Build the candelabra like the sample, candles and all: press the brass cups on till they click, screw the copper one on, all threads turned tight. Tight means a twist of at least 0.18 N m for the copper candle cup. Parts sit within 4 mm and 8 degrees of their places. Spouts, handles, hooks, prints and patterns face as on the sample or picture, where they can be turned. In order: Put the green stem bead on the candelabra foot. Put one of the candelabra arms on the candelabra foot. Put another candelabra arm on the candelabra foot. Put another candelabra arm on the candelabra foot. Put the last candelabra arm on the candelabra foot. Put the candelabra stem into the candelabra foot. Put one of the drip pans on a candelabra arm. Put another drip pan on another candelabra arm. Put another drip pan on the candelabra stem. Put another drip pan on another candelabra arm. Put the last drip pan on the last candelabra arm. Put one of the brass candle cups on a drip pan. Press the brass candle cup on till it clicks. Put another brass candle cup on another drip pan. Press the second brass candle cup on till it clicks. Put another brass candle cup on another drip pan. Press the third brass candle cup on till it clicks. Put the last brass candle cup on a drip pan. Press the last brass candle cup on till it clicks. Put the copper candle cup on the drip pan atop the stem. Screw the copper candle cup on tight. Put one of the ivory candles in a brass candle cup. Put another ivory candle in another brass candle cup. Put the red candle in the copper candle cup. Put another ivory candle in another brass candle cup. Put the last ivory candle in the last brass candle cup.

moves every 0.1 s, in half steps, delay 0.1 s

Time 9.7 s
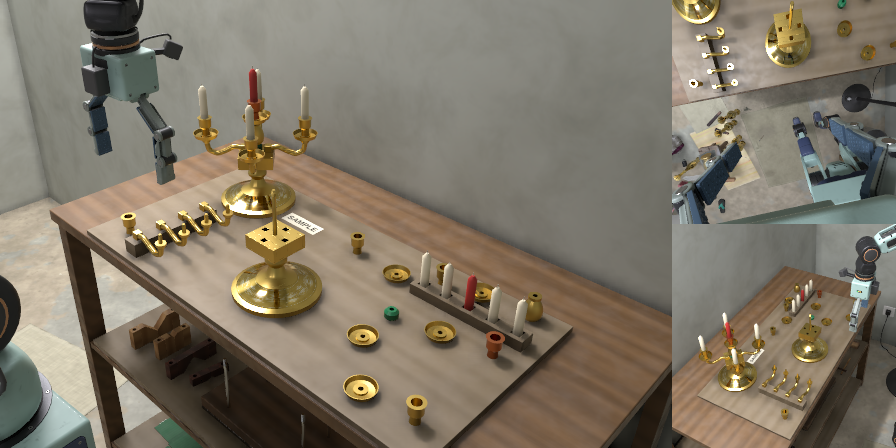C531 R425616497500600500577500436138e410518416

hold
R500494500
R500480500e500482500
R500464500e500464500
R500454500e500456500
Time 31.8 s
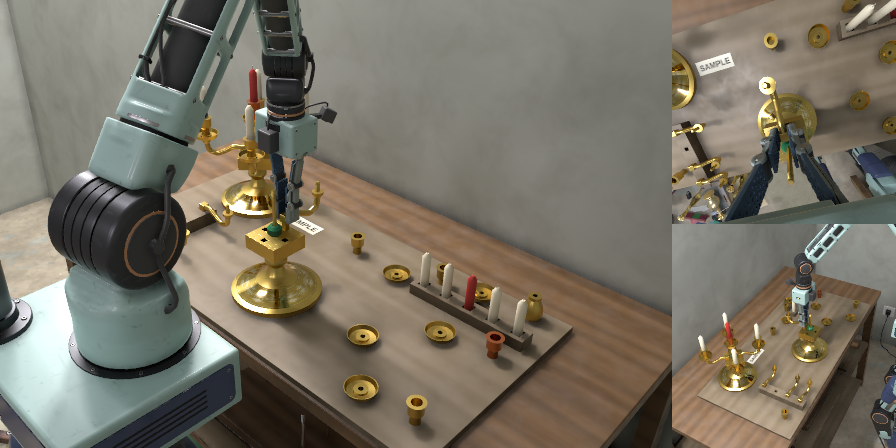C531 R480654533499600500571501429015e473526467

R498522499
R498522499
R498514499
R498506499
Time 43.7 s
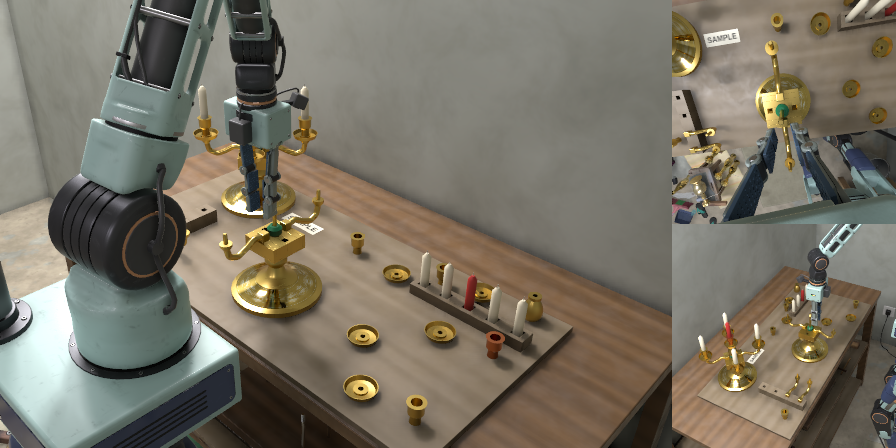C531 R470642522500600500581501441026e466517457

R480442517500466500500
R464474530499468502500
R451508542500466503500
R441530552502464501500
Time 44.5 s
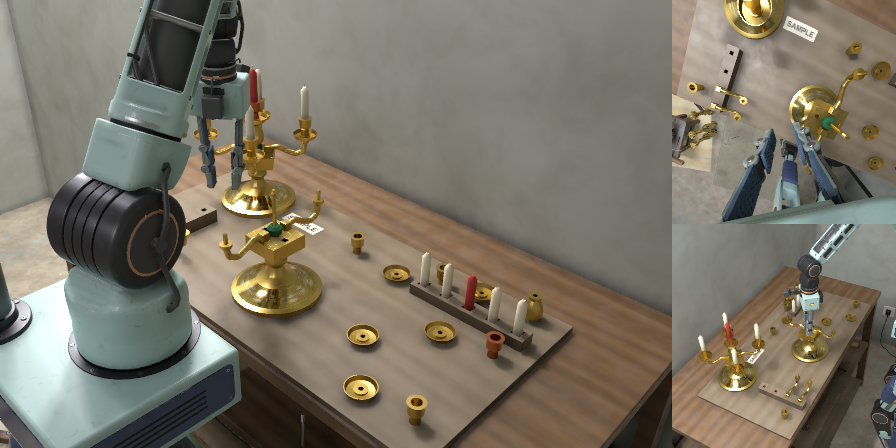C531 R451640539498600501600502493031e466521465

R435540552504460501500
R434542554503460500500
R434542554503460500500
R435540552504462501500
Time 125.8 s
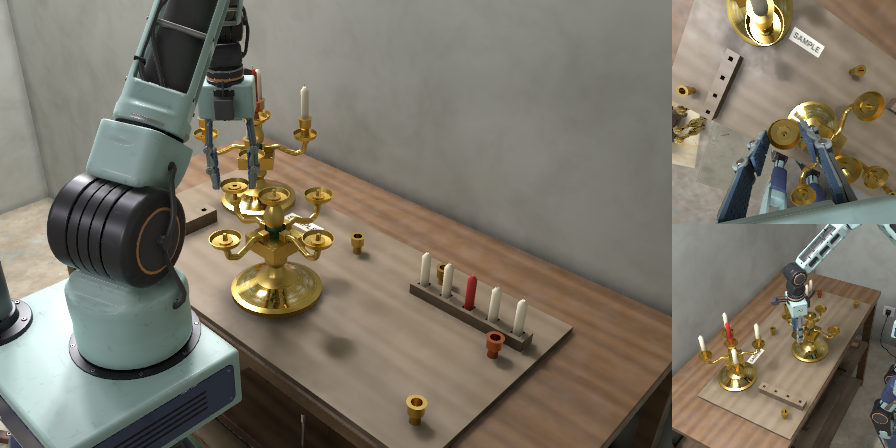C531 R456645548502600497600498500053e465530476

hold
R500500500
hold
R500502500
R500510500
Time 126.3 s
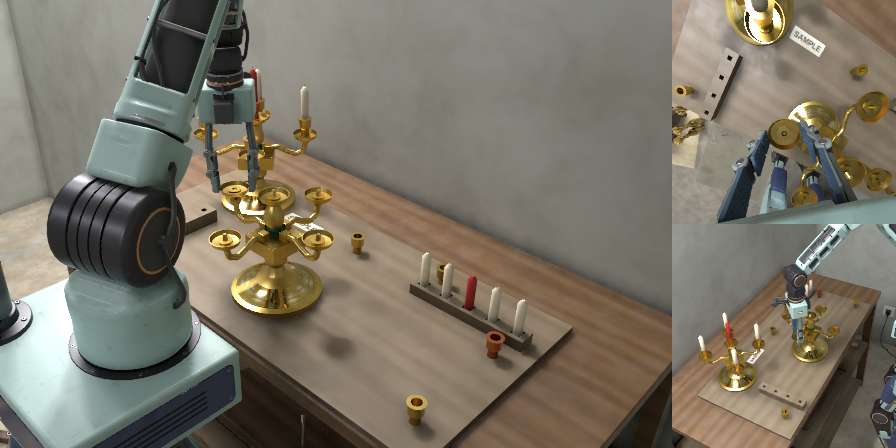C531 R455647548502600497600498500053e464530476

R501518498
R501518498
R500510500
R500504500
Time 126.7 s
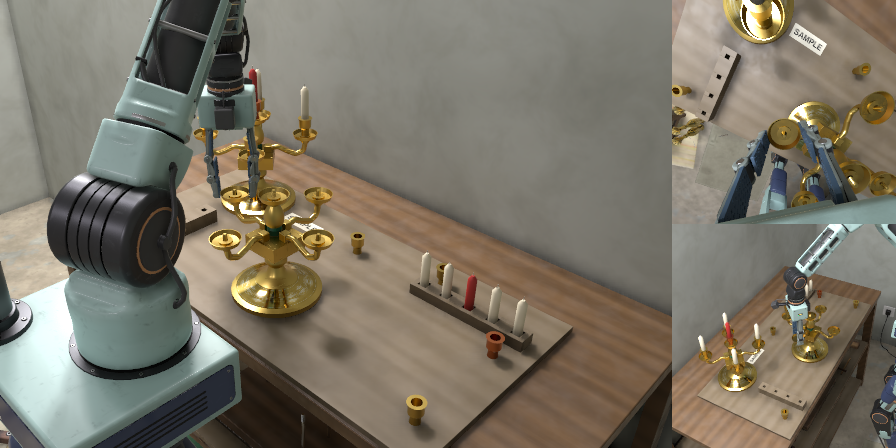C531 R456650547502600497600498500053e465531478

R500502500500500500513
hold
hold
hold
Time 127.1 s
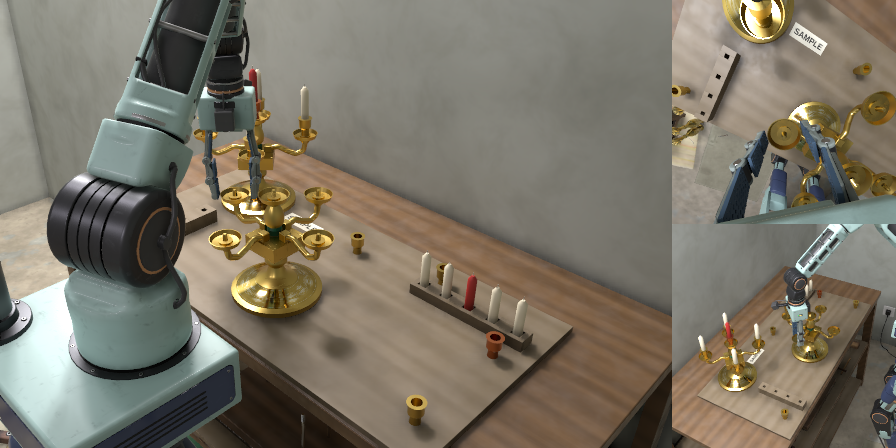C531 R455650547502600497600498500064e465531478

R500498500
R500488500
R499474502
R495462503
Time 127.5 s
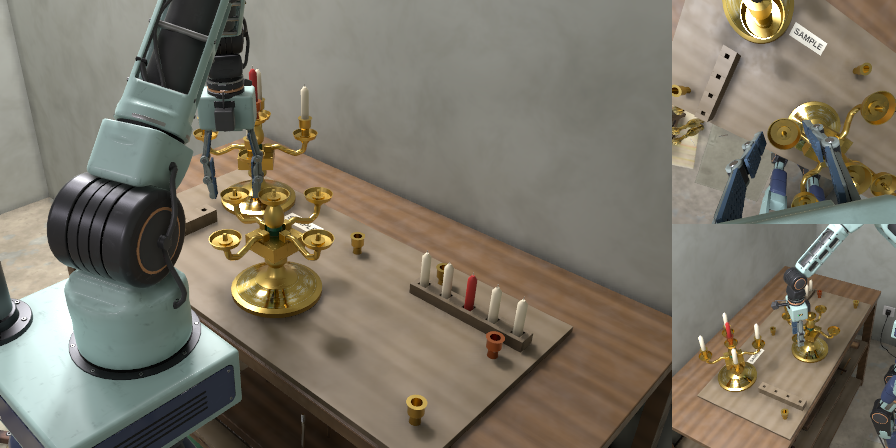C531 R455649547502600497600498500066e465531477

R485458508502500501484
R462470520
R437488531
R420506542
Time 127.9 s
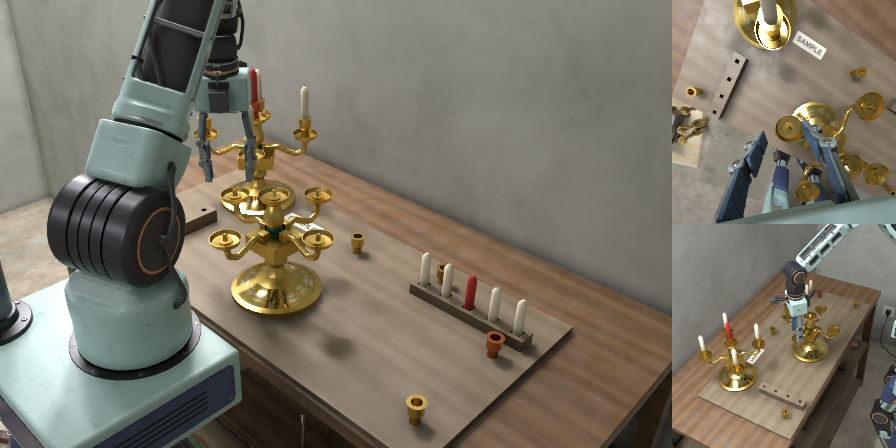C531 R452641549502600498600498500056e463529476

R412516546
R408520548502500501500
R405520548
R408520548
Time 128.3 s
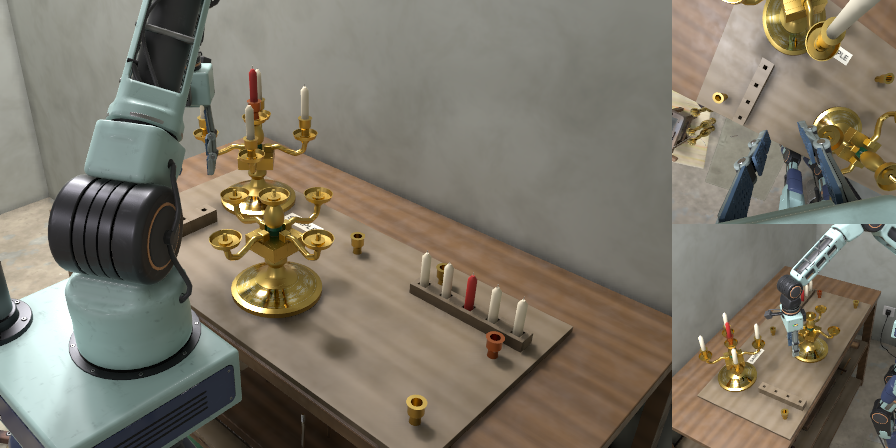C531 R433644560502600498600498500050e454536485

R409520546502500501500
R409524546
R410530547
R416544544503500503500
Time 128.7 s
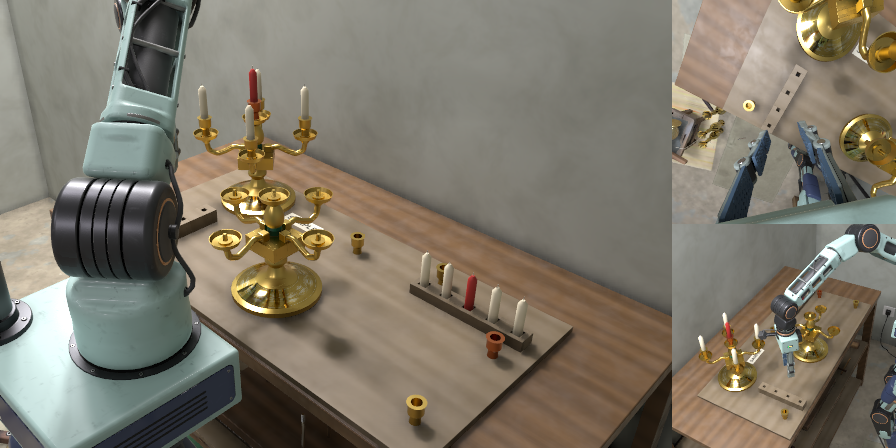C531 R413648570501600498600499500050e442548495

R425560539
R443580530
R459592520
R477584512
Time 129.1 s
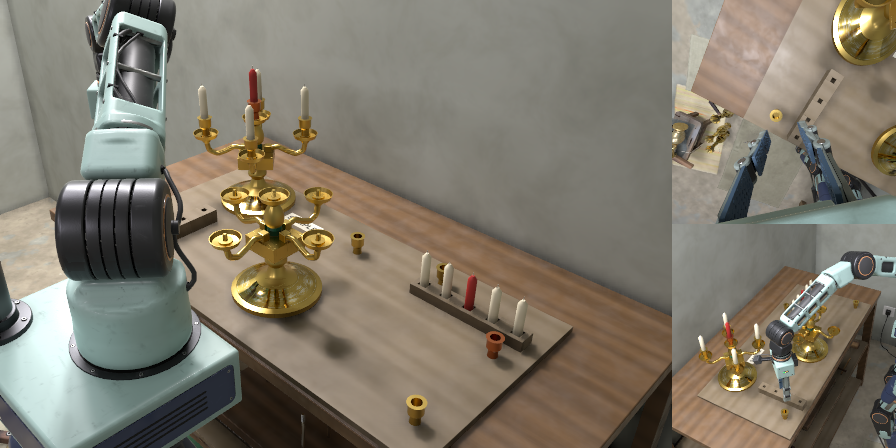C531 R398661579500600498600500500050e430566503

R492568506504500501500
R499542502
R501524498
hold
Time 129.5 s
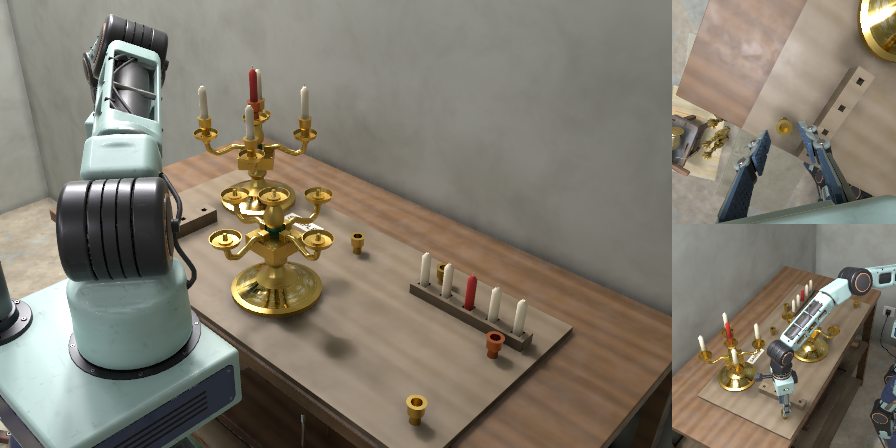C531 R394676580500600499600500500050e426575505

R502504501
hold
R500500500
hold
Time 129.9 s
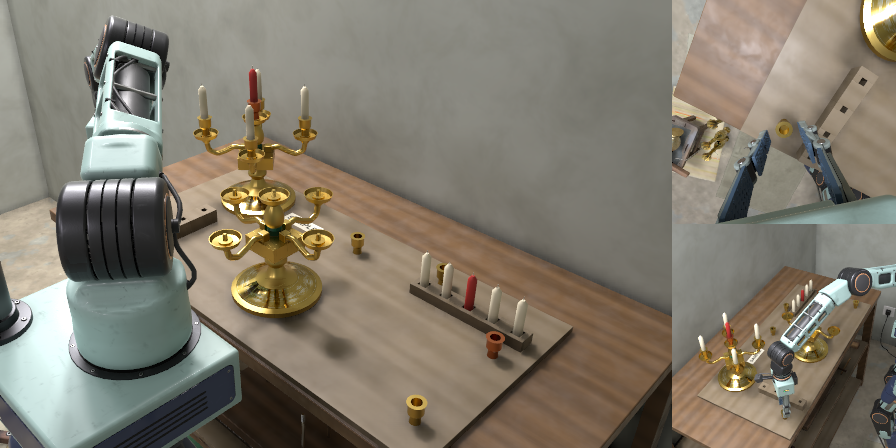C531 R395677580500600500600500500050e427576505

hold
hold
R500512500
R500524500
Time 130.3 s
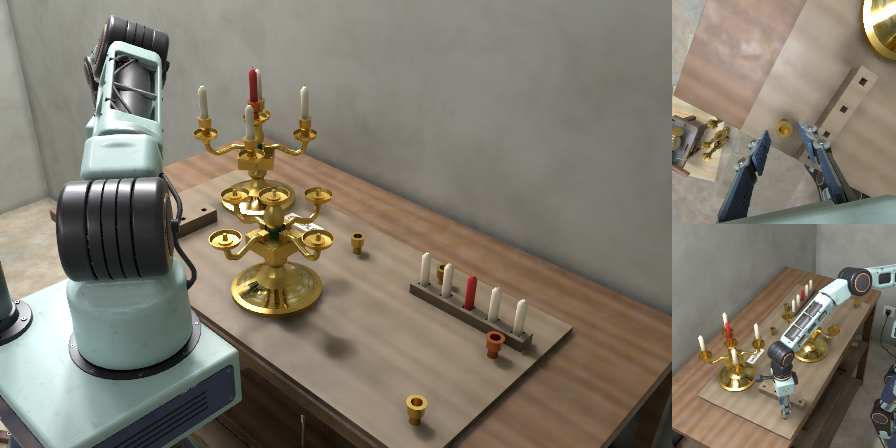C531 R395677580500600500600500500050e427576505

R501532498
R501532498e506524508
R500528500499500502500e506522502
R500520500e500516503
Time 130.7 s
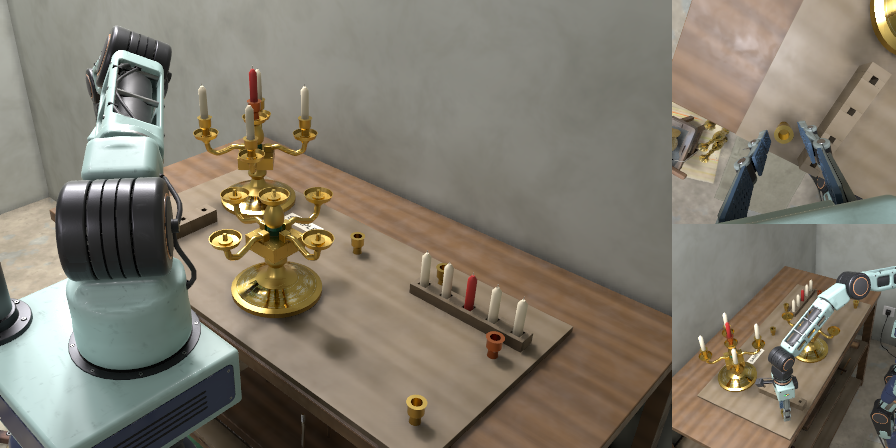C531 R395684580500600499600500500050e427580506

hold
hold
hold
hold
R500500500500500500469
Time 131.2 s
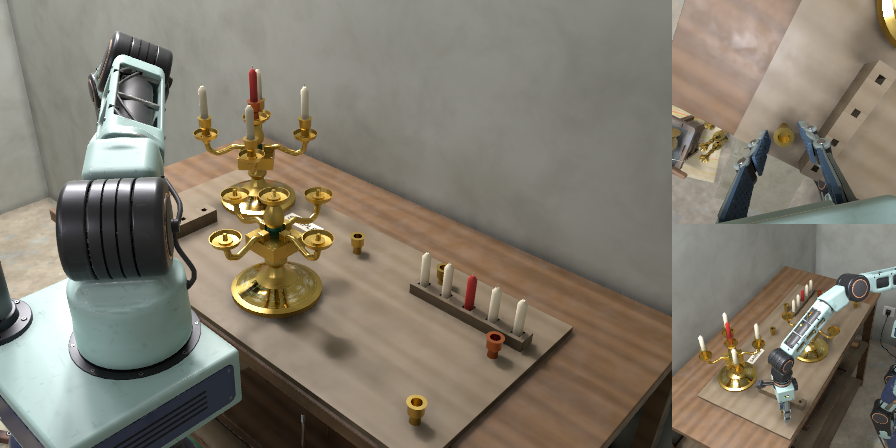C531 R395685580499600499600501500050e427582506

hold
hold
hold
hold
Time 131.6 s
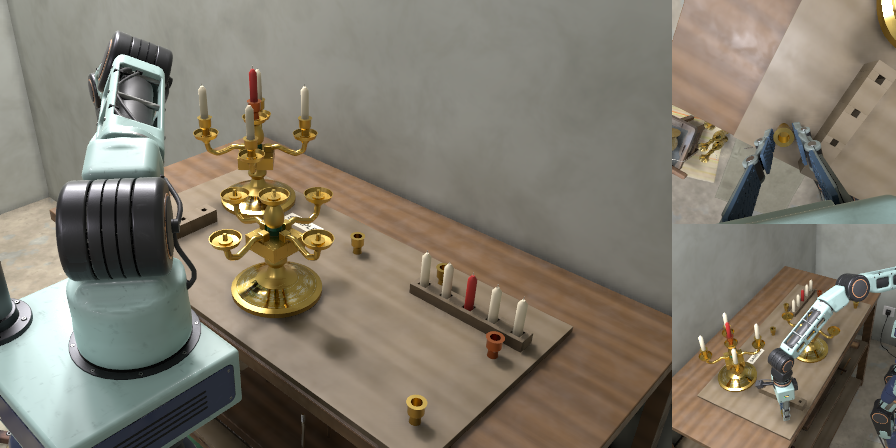C531 R395685580499600499600501500029e427582506

hold
hold
hold
R500494500
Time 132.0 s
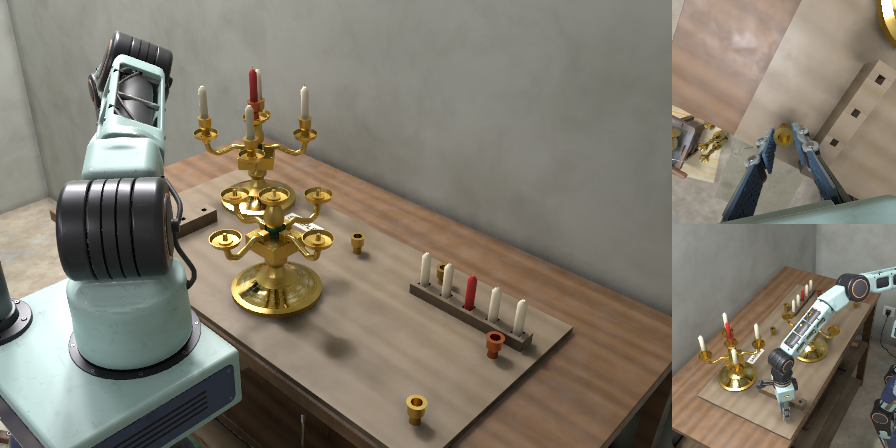C531 R395685580499600499600501500028e427582506

R500482500
R503460500
R508436496
R518418491498500499500
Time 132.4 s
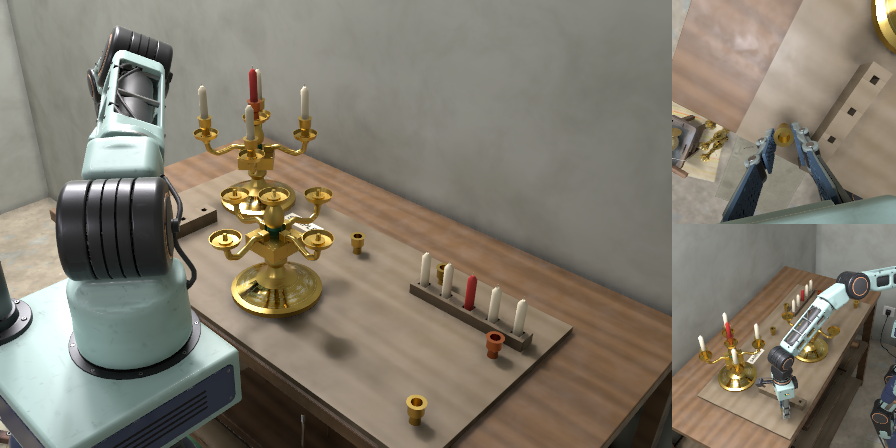C531 R395681580499600499600501500028e427578506

R531410485
R546416476
R561424468498500499500
R573438463
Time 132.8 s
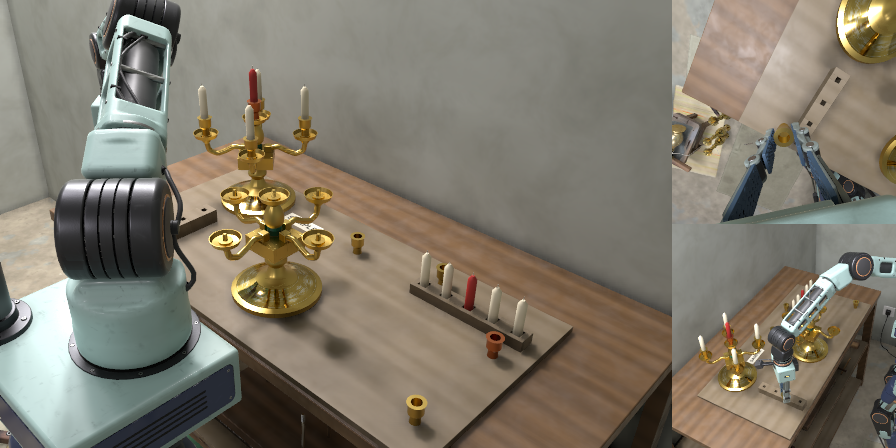C531 R401663577500600499600500500028e434562502

R580450458
R584456456e561436462
R586460457e559446461
R587462456497500497500
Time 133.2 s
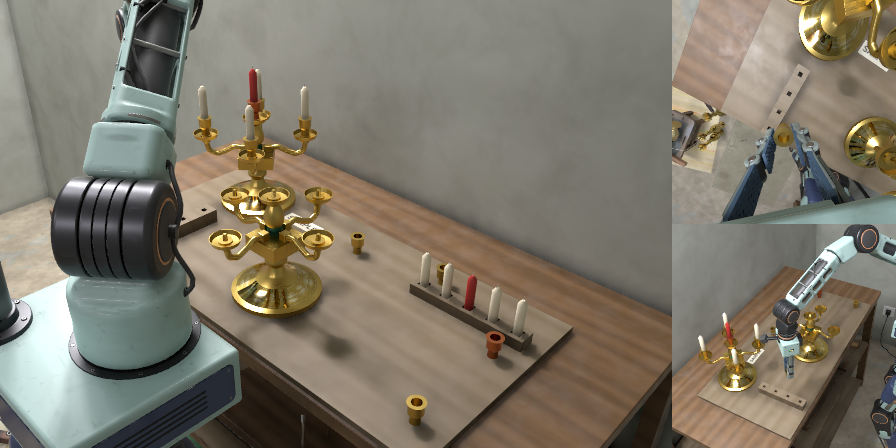C531 R418651567500600500600500500028e446545493

R588460454
R584460456
R584460456
R583462457
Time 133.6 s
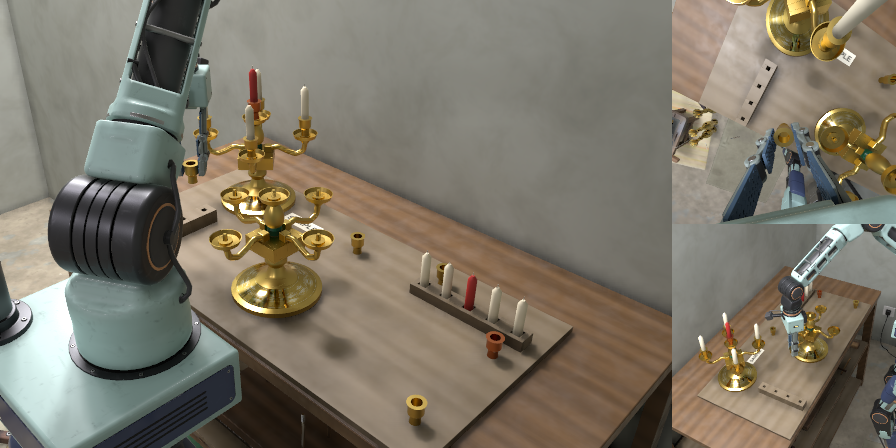C531 R436643557501600499600499500028e456534483

R575466461
R559482471497500497500
R540502481
R522516490
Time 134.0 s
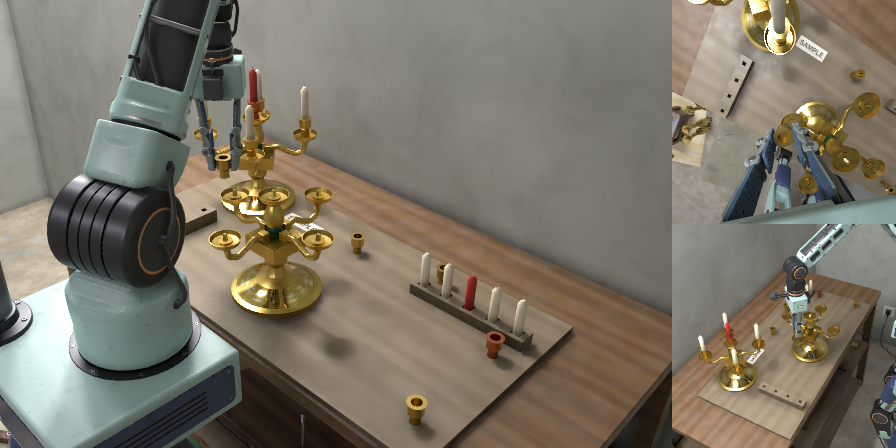C531 R452636549501600498600499500028e462527473

R508518496
R501512498
R500506500
hold
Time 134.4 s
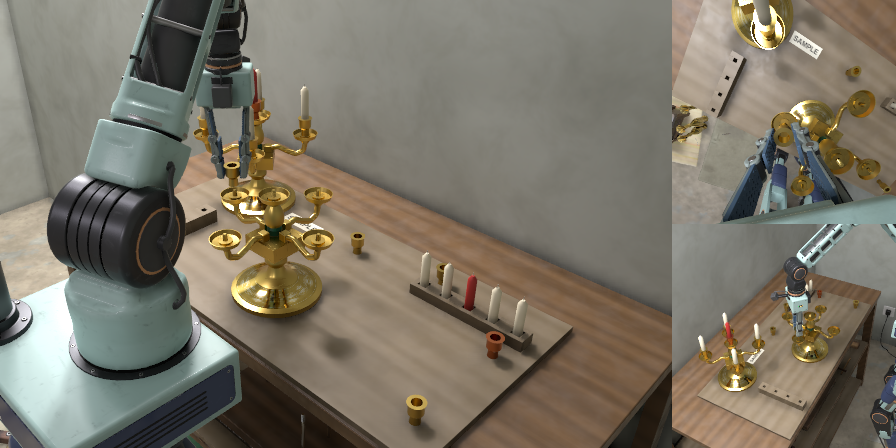C531 R455640547502600497600498500028e463527473

hold
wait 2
R501506498499500502500
R501514498
R501518498
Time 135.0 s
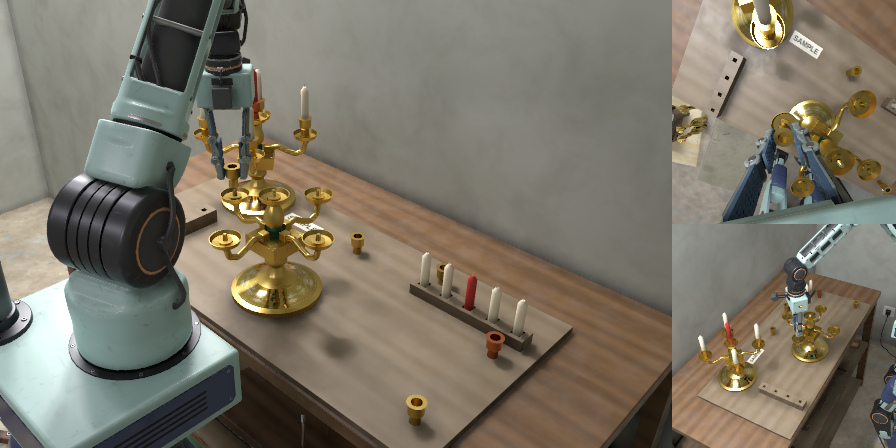C531 R455640547502600497600498500028e464527474

R501516498
hold
R500502500
hold
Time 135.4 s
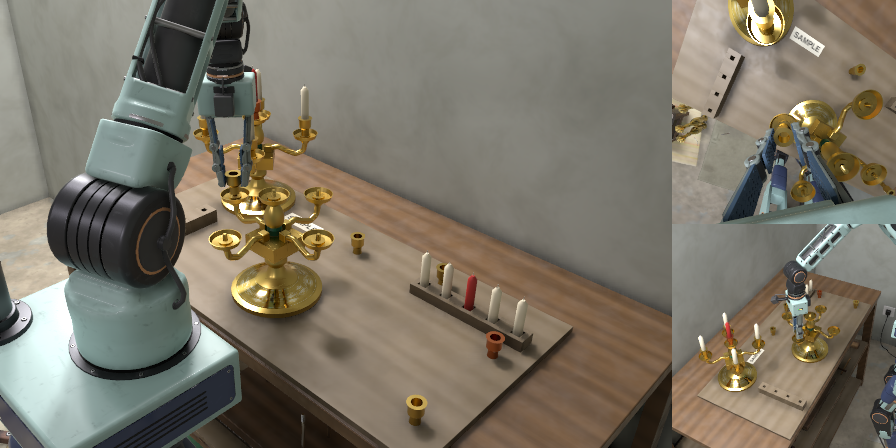C531 R455643547501600497600499500028e464529475

hold
R500506500
R500510500498498499500
hold
R500502500500500500511
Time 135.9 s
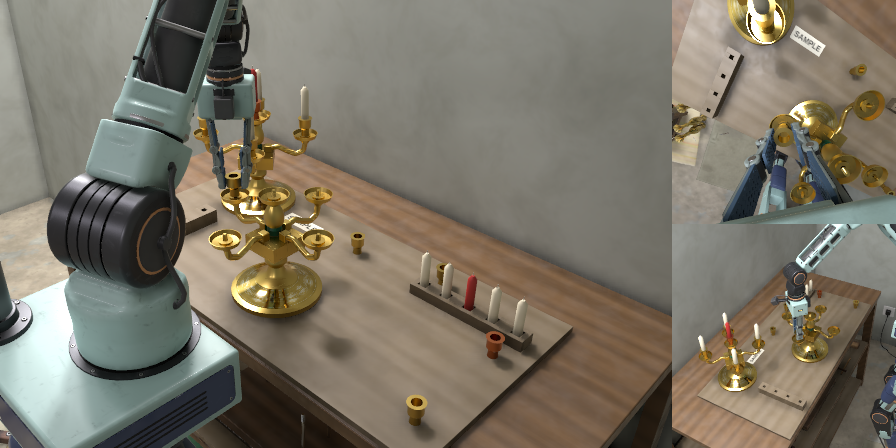C531 R455644547502600496600498501028e464529476

hold
hold
hold
R500498500
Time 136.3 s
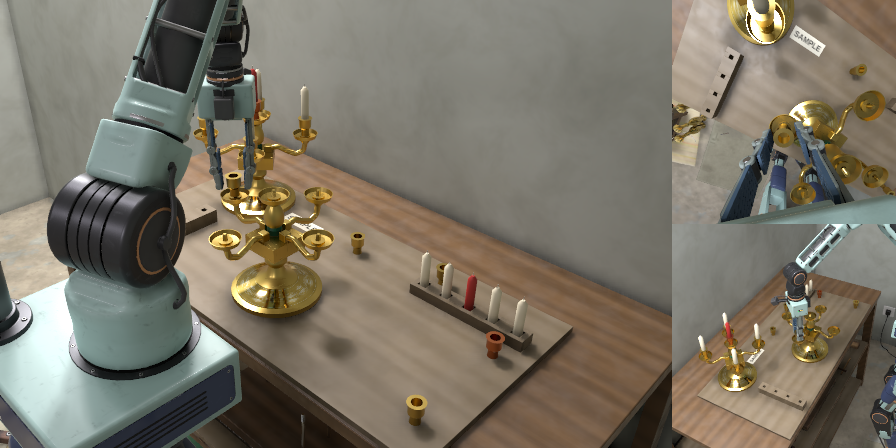C531 R455645547502600497600498501039e464529476

R500488500
R500474500
R500468500
R502470501
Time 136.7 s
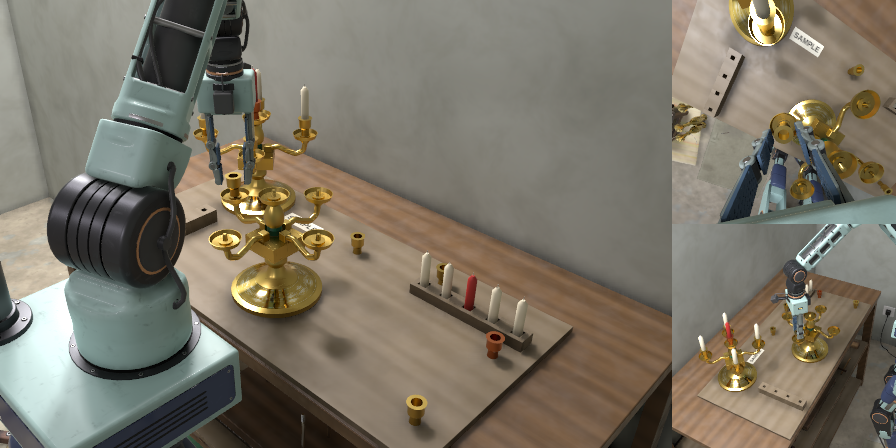C531 R455641547502600497600498501039e464528475

R500482500
hold
hold
R502500501501500498475
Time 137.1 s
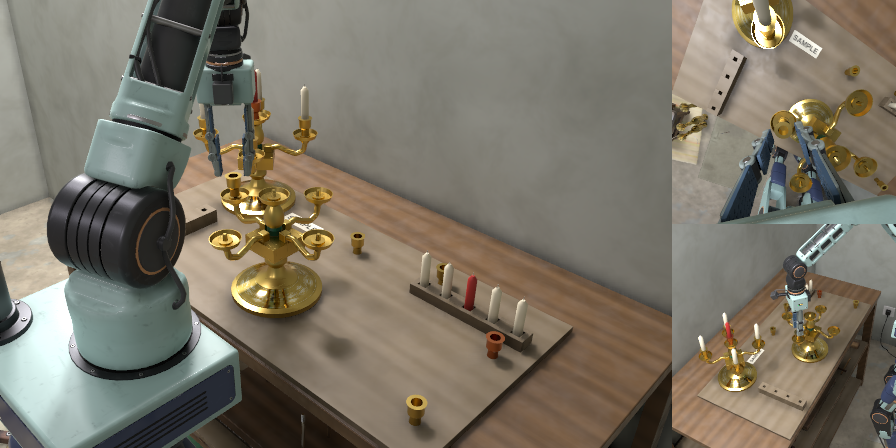C531 R455638547502600497600498501039e463527473

hold
R500500500
hold
hold
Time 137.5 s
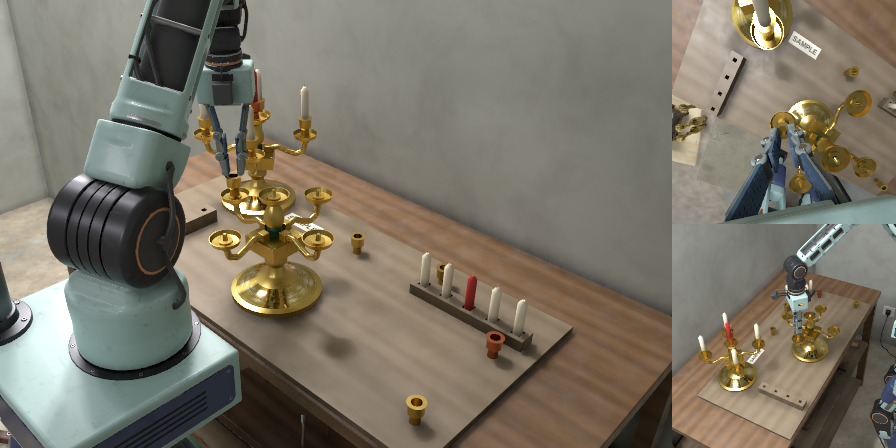C531 R455638547502600497600498501014e463527473

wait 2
R500506500
R500514500
R499522502
R497526500
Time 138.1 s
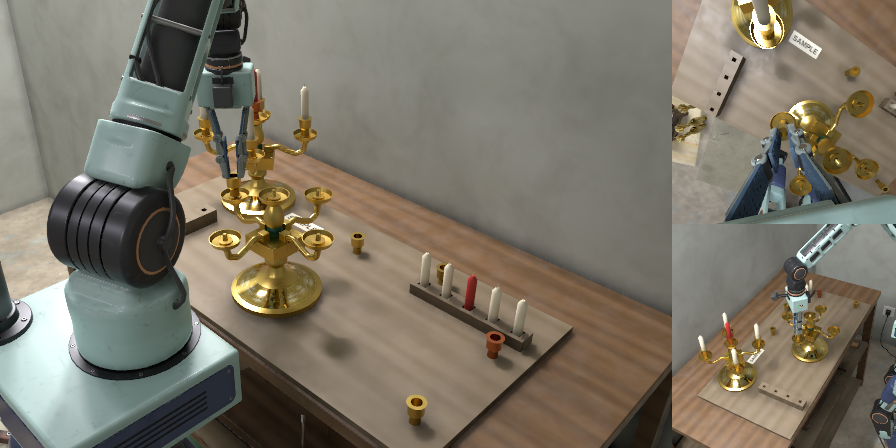C531 R455640547502600497600498501014e463527473

R497534500499498502500
R497542500
R497550500499500502500
R497558500
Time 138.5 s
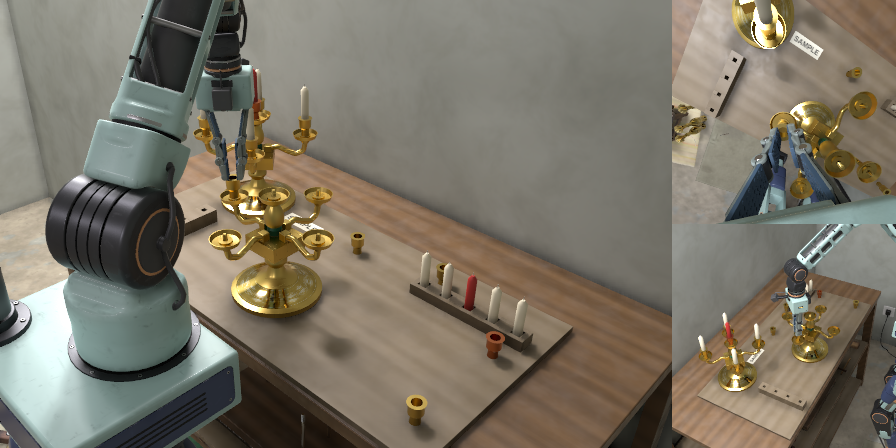C531 R455641548503600498600497501014e463528475

hold
R500558500
hold
hold
R501540498
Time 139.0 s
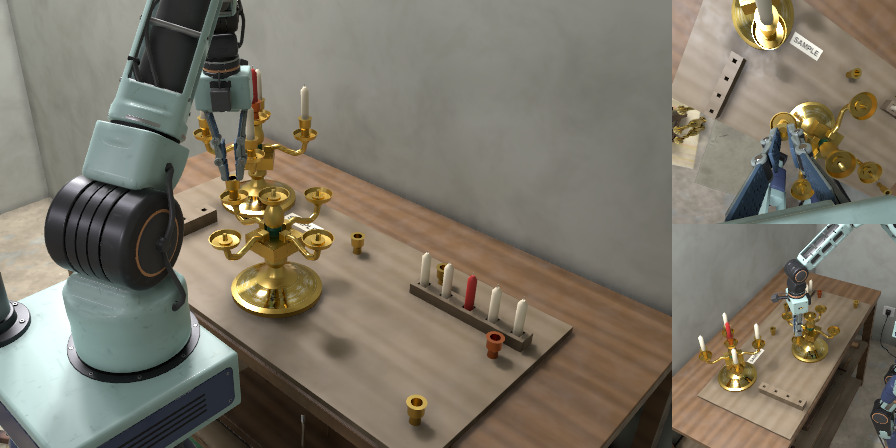C531 R455641548503600499600497501014e463528475

R503524497
R503502497e514498493
R503482497499500502536
R508468499500498503500
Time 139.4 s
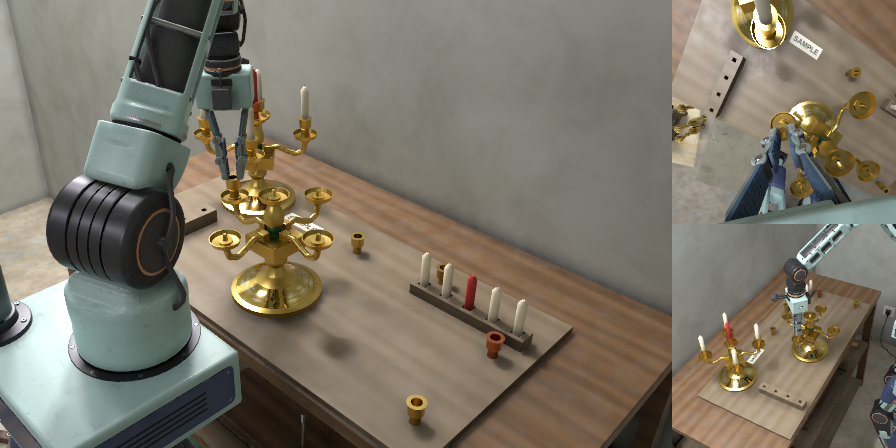C531 R455640547503600497600497501014e464528474

R520460504502496501500
R548472512502496501500
R574488521502494501500
R594500525499492502500
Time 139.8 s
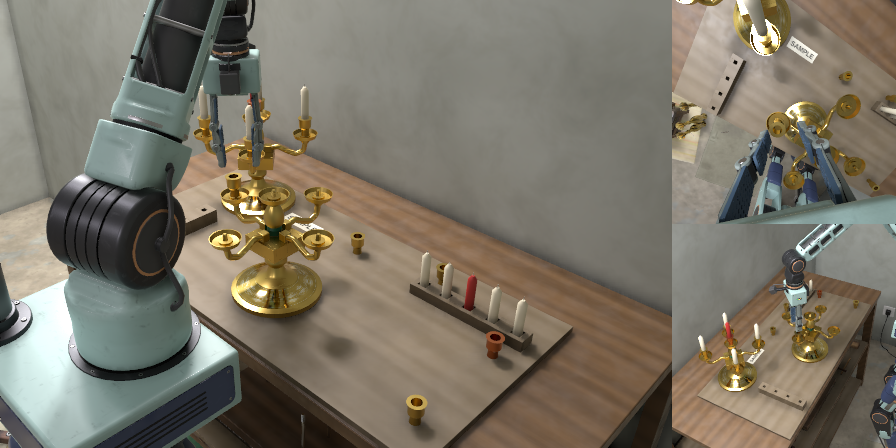C531 R460633548502600498600498503050e466526471

R602502525500492500500
R605506528502492501500
R603512527502492501500
R600522527500492500500
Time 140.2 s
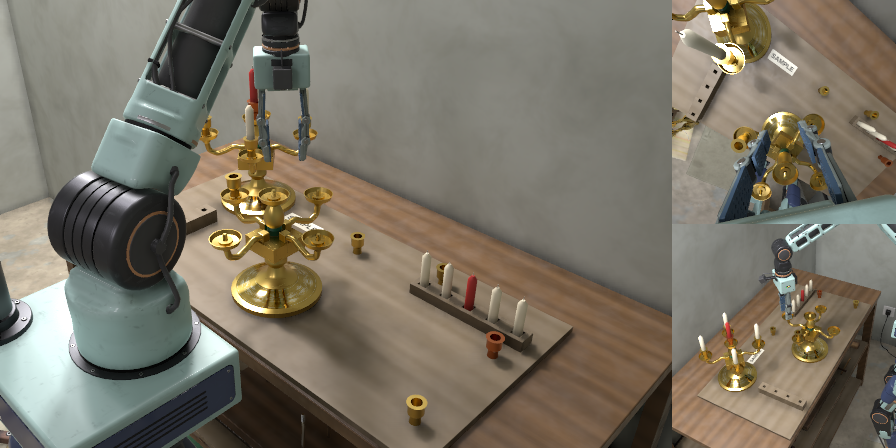C531 R482633554501600498600500509050e475532474

R596534526501492498500
R586552523503492500500
R578568519503492500500
R562582516503492500500
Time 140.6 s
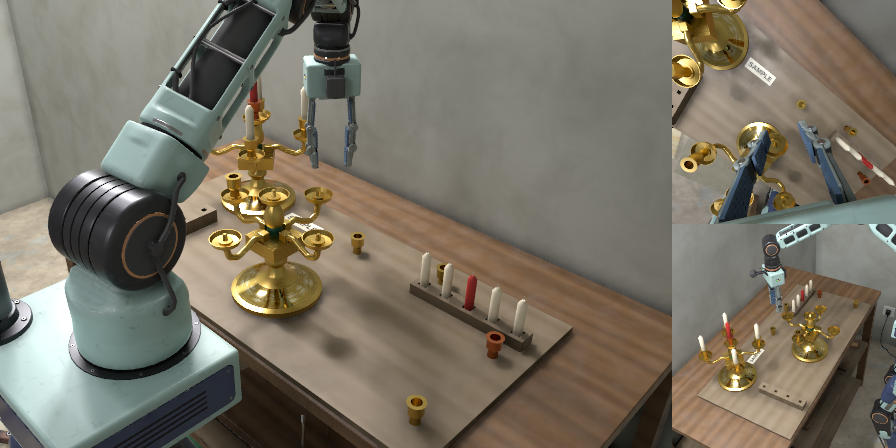C531 R502640558500600498599500515050e484543479

R547594513503492500500
R528600508501492498500
R515602504501492498500
R505588504503492500500
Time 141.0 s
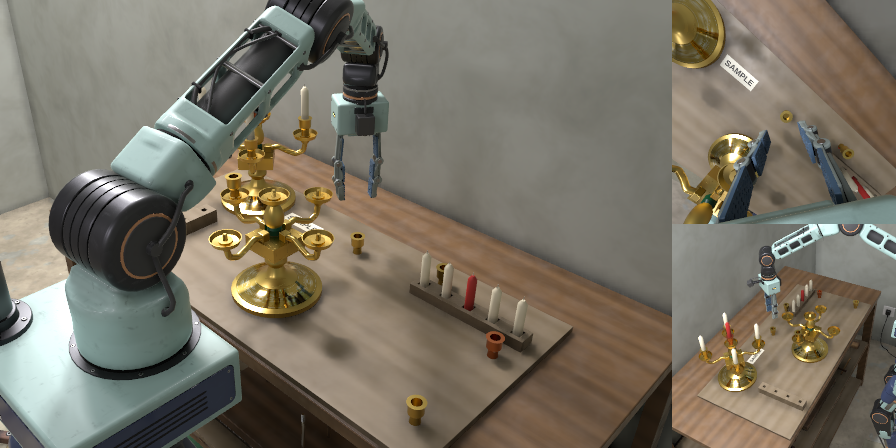C531 R513660561499600499598501521050e491557484

R502568501503494500500
R501544498
R498526499
hold
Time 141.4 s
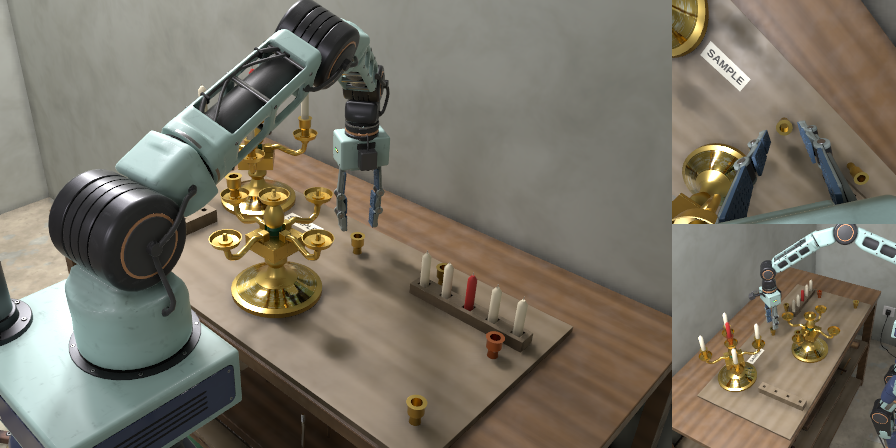C531 R514675561499600500597501526050e492566486

hold
hold
hold
hold
R500512500
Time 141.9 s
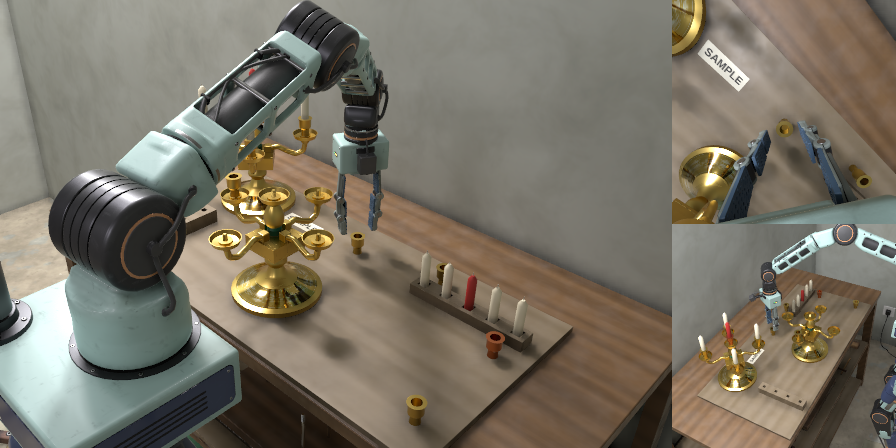C531 R514676561500600500597500526050e492566487

R501524498e509518502
R501534498
R503534500
R500528500
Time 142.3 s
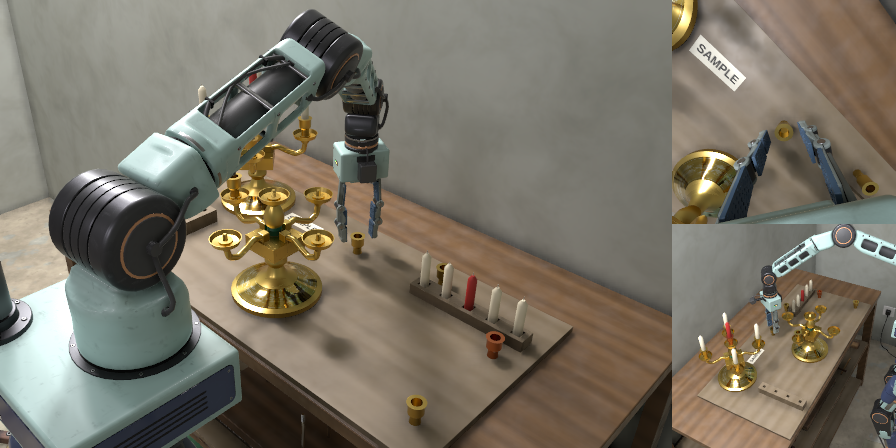C531 R514682561499600500597501525050e494569487

R500520500
hold
R500502500
R500500500500498500469
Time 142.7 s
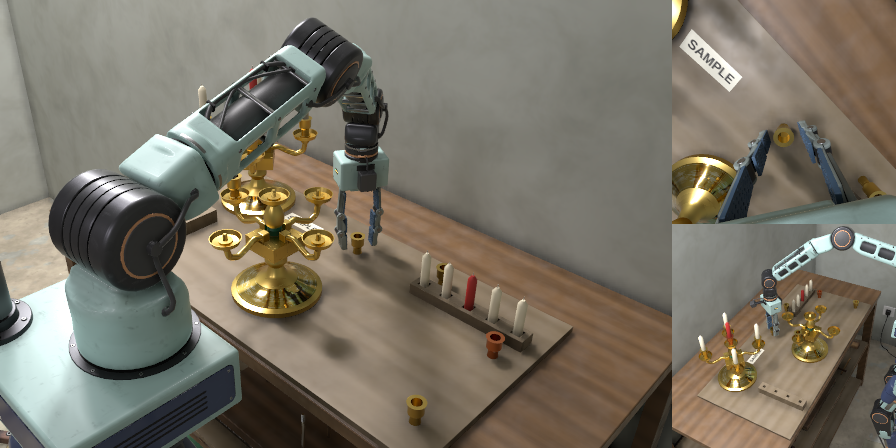C531 R514685561500600500597500526050e494572488

R500500500
R500500500500500500500
hold
hold
